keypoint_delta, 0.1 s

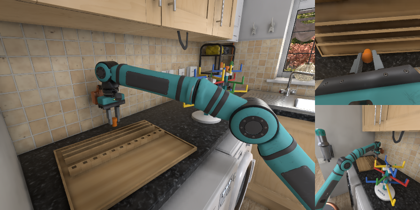R -208 283 637, -1 100 1, -65 0 -76, 28. Base. Camera 363, -1 31 95, 100 2 0

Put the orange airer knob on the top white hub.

R573456507471499488506499532 B500500500
